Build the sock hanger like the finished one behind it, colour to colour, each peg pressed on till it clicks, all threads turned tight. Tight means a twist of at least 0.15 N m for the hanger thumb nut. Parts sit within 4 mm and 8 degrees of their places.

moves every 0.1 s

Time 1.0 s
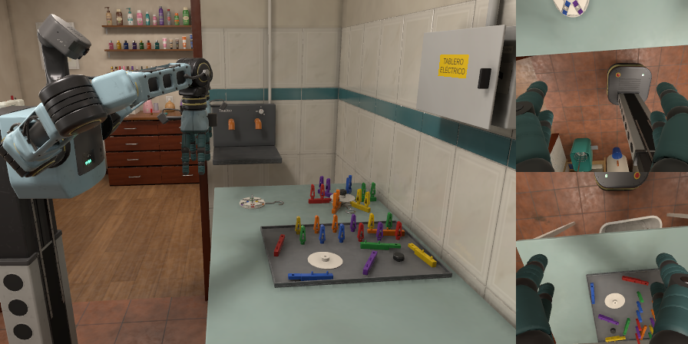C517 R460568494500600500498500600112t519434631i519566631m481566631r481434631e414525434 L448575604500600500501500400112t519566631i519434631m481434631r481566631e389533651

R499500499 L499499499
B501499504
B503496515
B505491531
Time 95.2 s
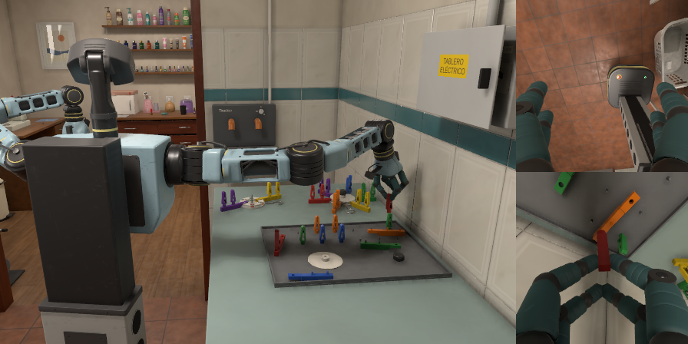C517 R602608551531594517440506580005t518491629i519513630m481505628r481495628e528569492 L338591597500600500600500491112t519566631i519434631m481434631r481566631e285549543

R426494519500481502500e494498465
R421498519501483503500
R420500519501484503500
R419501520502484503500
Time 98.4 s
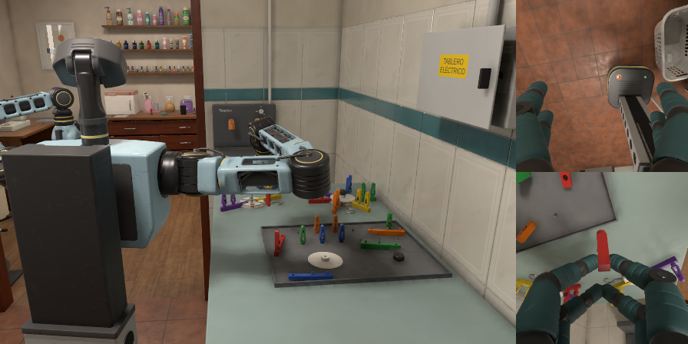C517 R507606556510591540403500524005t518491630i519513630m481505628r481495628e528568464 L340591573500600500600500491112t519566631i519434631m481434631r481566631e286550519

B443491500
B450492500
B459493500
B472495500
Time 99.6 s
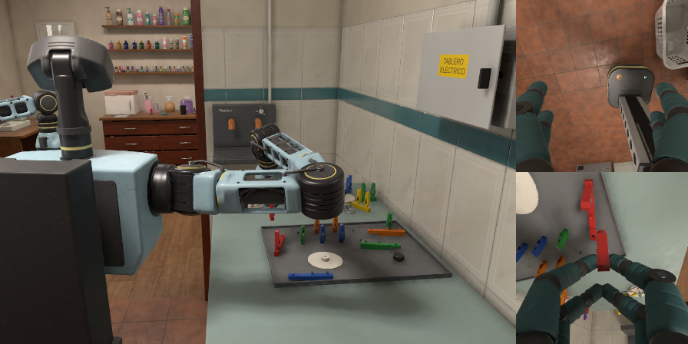C517 R509607531510591539403500524005t518491630i519512630m481505628r481495628e530568439 L341591548500600500600500491112t519566631i519434631m481434631r481566631e288550494

hold
R500503498
R500506495
R500514492
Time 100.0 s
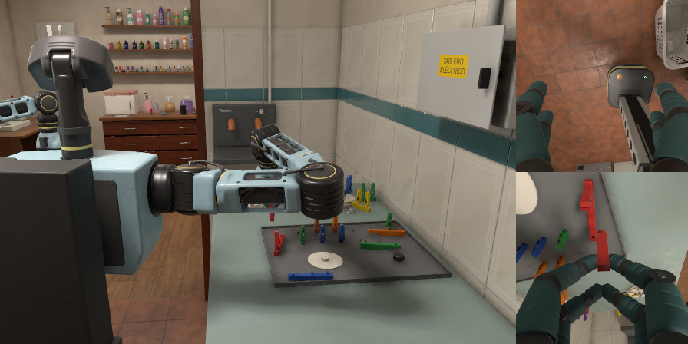C517 R509608531510591539403500524005t518491630i519512630m481505628r481495628e530568438 L341592548500600500600500491112t519566631i519434631m481434631r481566631e289549494

R501522492
R500530493
R500532496
R500528497
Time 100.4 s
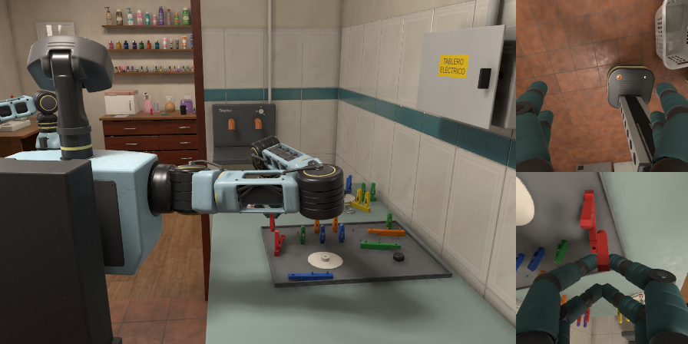C517 R510616529510591539403501524005t518491630i519512630m481505628r481495628e529568435 L341591548500600500600500491112t519566631i519434631m481434631r481566631e289549494

R500521498
R500512498
hold
hold
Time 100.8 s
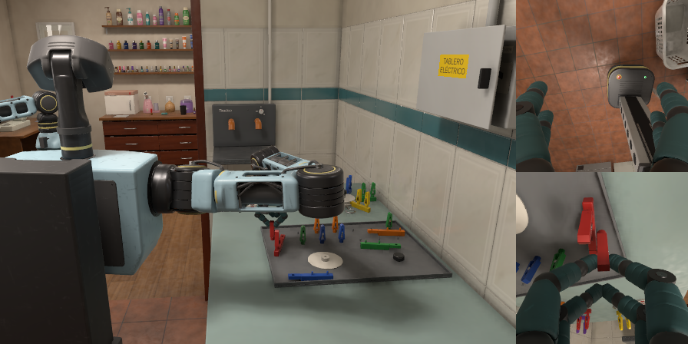C517 R510622529510591539403500524005t518491630i519512630m481505628r481495628e529567435 L341591548500600500600500491112t519566631i519434631m481434631r481566631e289549494

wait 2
R499500499
R498500500500499500500
R497499500
R497499500
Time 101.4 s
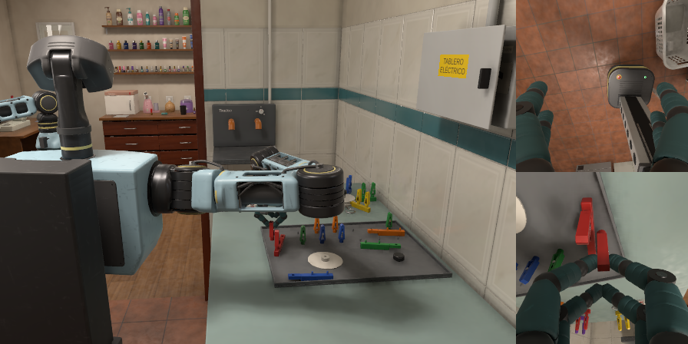C517 R509622529510592539403500523005t518491630i519512630m481505628r481495628e529567435 L341591548500600500600500491112t519566631i519434631m481434631r481566631e289549494

R497499499
hold
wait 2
R499499499
R498499500
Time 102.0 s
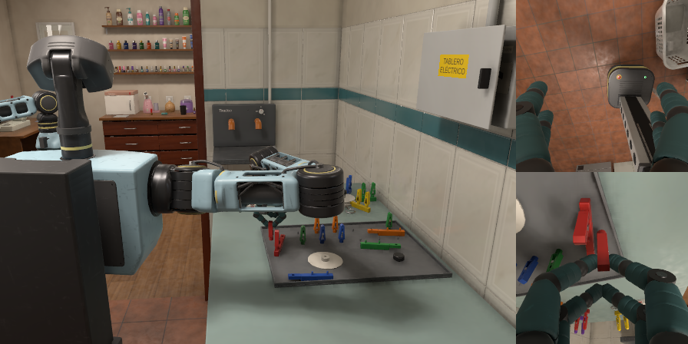C517 R509622529510592539403500523005t518491630i519512630m481505628r481495628e529567435 L341591548500600500600500491112t519566631i519434631m481434631r481566631e289549494

R497499500
R497500500
R498500499500501500500
hold
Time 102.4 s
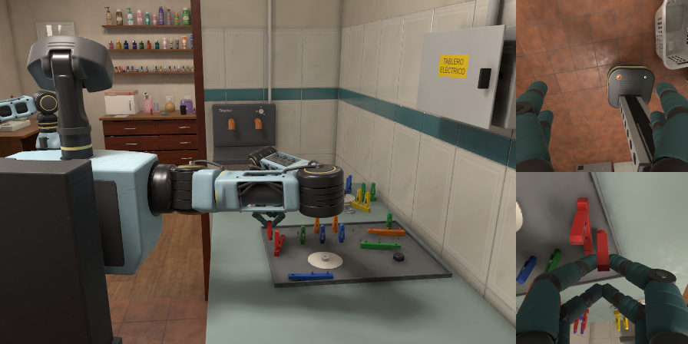C517 R508622529510592539403500523005t518491630i519512630m481505628r481495628e530568436 L341591548500600500600500491112t519566631i519434631m481434631r481566631e289549494

hold
hold
R503500501t500526485i500460468m500469475r500532475
R507501503501499501500t500529481i500456462m500465469r500535469
R514502507t500530480i500456460m500464468r500536468
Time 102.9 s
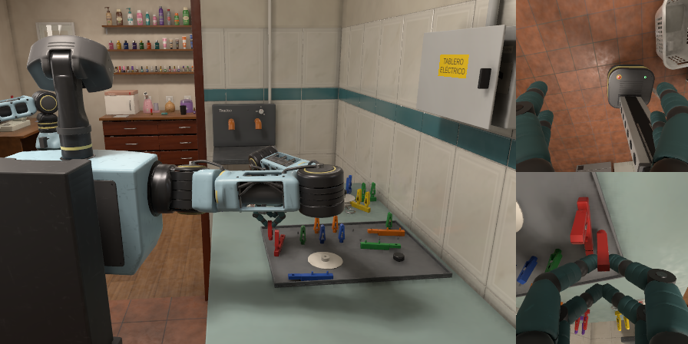C517 R509622530509592539403500523005t518491630i519512630m481505628r481496628e530568436 L341591548500600500600500491112t519566631i519434631m481434631r481566631e289549494

R519503509501499502500
R519505508501499502500
R516506507
R510507504
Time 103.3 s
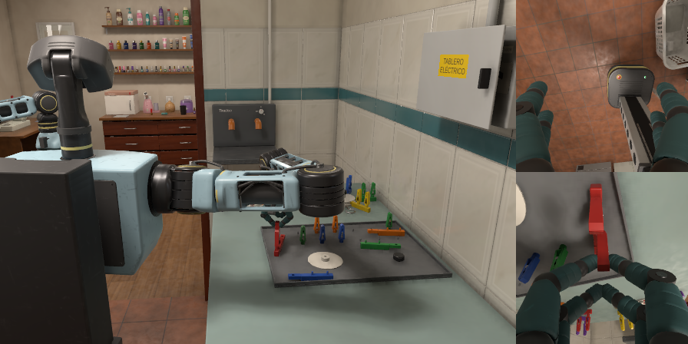C517 R514624532507591540403498522005t518491630i519512630m481505628r481496628e530568436 L341591548500600500600500491112t519566631i519434631m481434631r481566631e289549494

R504508502
R501510500
R500511500
R501513500
